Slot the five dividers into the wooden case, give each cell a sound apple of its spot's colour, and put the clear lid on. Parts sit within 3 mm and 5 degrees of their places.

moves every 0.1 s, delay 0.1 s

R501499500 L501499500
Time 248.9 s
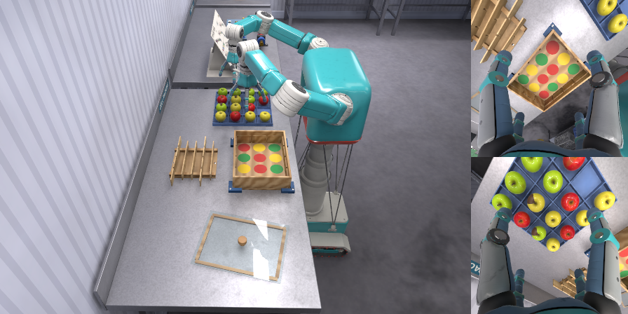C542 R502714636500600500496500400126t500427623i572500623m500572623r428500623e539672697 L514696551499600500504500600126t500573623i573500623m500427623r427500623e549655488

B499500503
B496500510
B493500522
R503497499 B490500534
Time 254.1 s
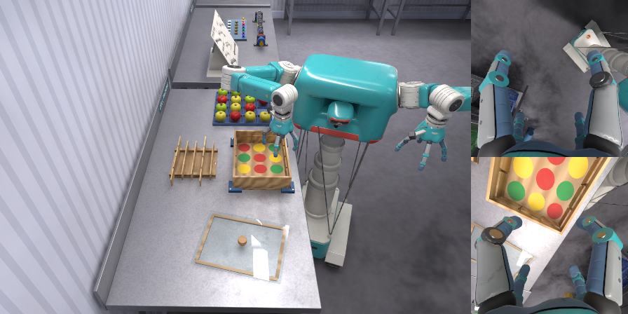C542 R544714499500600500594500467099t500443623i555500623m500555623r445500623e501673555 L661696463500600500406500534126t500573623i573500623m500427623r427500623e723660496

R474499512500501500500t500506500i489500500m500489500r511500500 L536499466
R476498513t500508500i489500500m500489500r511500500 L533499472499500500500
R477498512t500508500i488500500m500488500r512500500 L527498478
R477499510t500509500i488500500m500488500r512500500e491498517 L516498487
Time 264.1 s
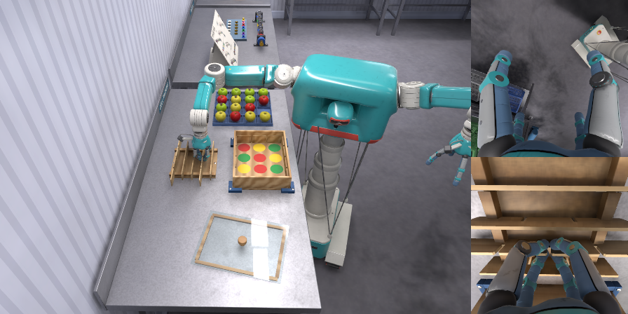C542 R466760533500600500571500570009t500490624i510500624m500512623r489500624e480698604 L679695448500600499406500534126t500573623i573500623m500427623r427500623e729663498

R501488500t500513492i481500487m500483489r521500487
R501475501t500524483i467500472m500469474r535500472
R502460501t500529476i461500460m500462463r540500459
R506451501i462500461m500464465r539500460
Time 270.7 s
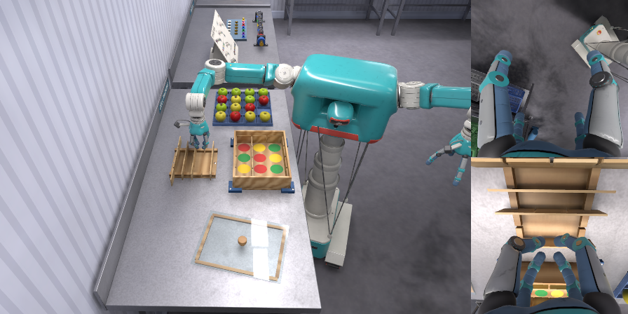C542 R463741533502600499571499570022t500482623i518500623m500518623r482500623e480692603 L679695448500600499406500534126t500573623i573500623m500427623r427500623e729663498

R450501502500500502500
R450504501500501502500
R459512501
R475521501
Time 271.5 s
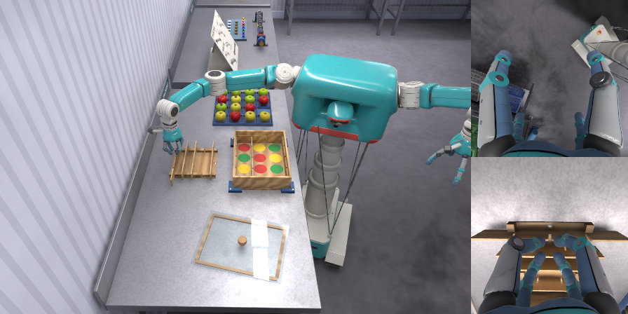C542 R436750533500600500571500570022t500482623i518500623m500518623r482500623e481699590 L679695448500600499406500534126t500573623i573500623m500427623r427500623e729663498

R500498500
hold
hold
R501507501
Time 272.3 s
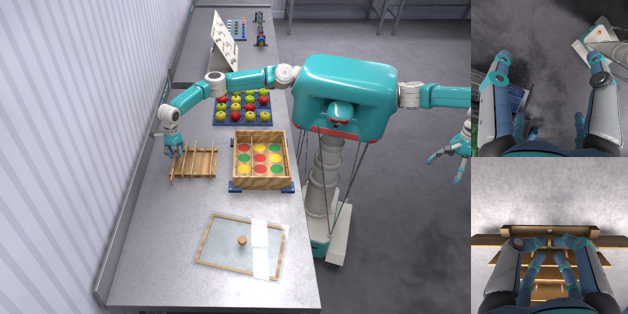C542 R437756533500600500571500570022t500482623i518500623m500518623r482500623e481701591 L679695448500600499406500534126t500573623i573500623m500427623r427500623e729663498

R500508500t500503500i496500500m500497500r504500500
R500504501t500504500i495500500m500496500r505500500
Rt500504500i495500500m500496500r505500500
Rt500504500i495500500m500495500r505500500
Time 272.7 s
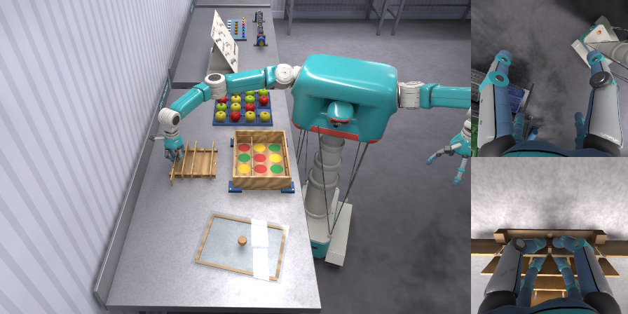C542 R436760533500600500571500570017t500485623i515500623m500516623r485500623e481703591 L679695448500600499406500534126t500573623i573500623m500427623r427500623e729663498

R501499501t500504500i495500500m500495500r505500500
Rt500504500i494500500m500495500r505500500
Rt500504500i494500499m500495500r506500499
R500496501t500501500i498500499m500499500r502500499
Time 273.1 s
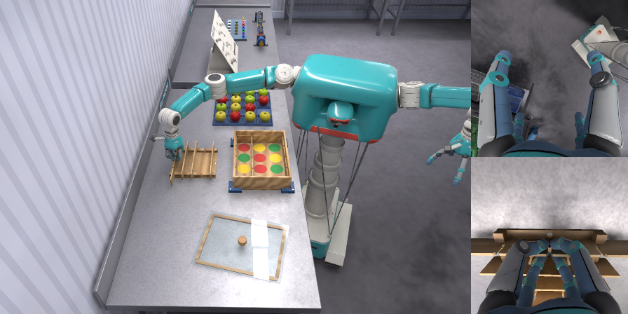C542 R437760533500600500571500570008t500489623i510500624m500511624r489500624e481703591 L679695448500600499406500534126t500573623i573500623m500427623r427500623e729663498

R500487501t500511493i482500488m500482489r519500488
R500475500t500522483i468500472m500468473r533500472
R502461500t500528476i461500460m500462461r539500460
R507451501t500526478i463500462m500464463r537500462
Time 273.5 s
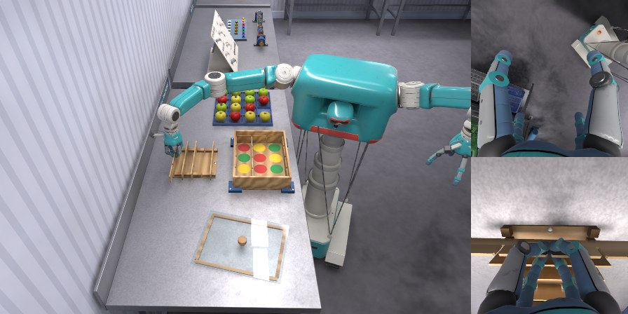C542 R437753533500600500571500570003t500492621i508500622m500508622r492500622e481701591 L679695448500600499406500534126t500573623i573500623m500427623r427500623e729663498

R520453501500498500500
R534462500500497500500
R545477499500496499500
R552490499500495499500
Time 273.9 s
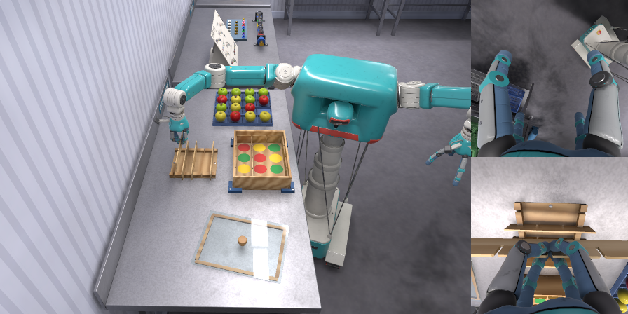C542 R450735533500600500569500573002t500493621i508500622m500508622r492500622e480692598 L679695448500600499406500534126t500573623i573500623m500427623r427500623e729663498

R555498500500494499500
R556499499500494499500
R556499499500495498500
R556499499500495498500
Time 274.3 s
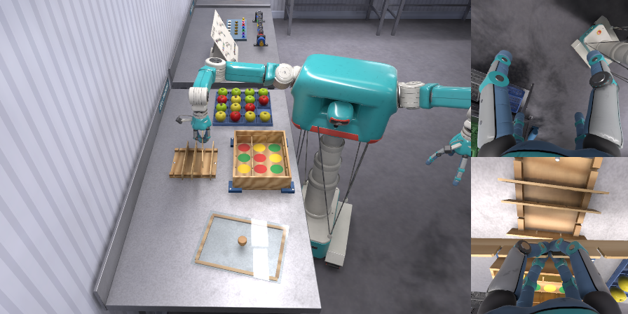C542 R474735533501600500562500578002t500493621i508500622m500508622r492500622e480690604 L679695448500600499406500534126t500573623i573500623m500427623r427500623e729663498

R556499499500495499500e500497500
R555498499500495499500e500498495
R555498499500495499500
R555499499500495499500
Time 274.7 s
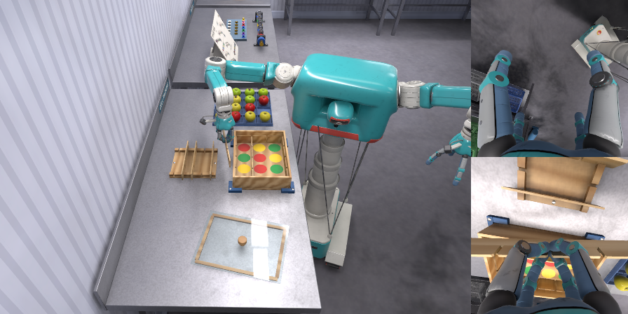C542 R495735532502600500557499582002t500493621i508500622m500508622r492500622e480689604 L679695448500600499406500534126t500573623i573500623m500427623r427500623e729662498

R555499499500495499500
R555499499500495499500t500524480m500464462
R555499499500495499500
R554499499500495499500
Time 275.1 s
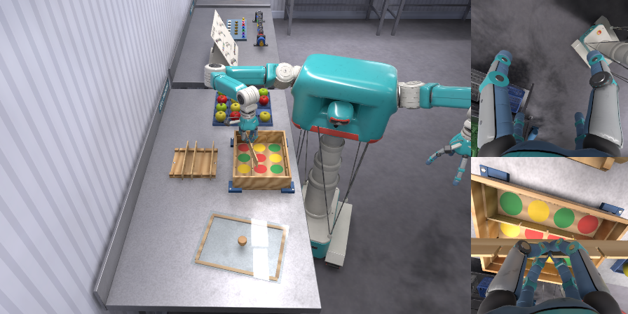C542 R522735532502600500550499587002t500493621i508500622m500508622r492500622e481693591 L679695448500600499406500534126t500573623i573500623m500427623r427500623e729663498

R548504499500495499500
R539511500500496499500
R522519500500500499500
R508525500500504499500
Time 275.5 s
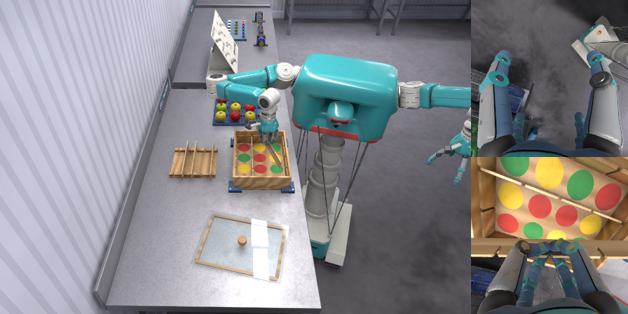C542 R539740531503600500546499589002t500493621i508500622m500508622r492500622e484699579 L679695448500600499406500534126t500573623i573500623m500427623r427500623e729663498

R502520501500508499500
R500510501500510500500
R500503500499507500500
hold
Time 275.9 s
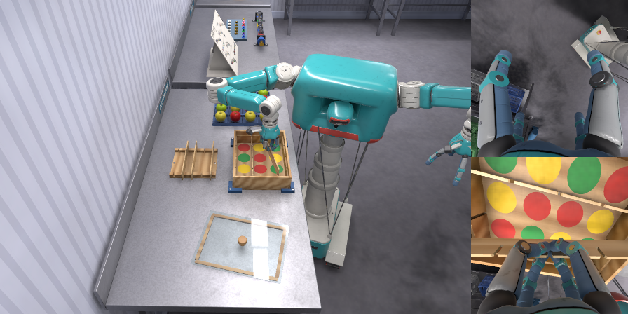C542 R539746531503600499555499583002t500493621i508500622m500508622r492500622e484702579 L679695448500600499406500534126t500573623i573500623m500427623r427500623e729663498

hold
hold
R500498500502505500500
R500499500504511500500
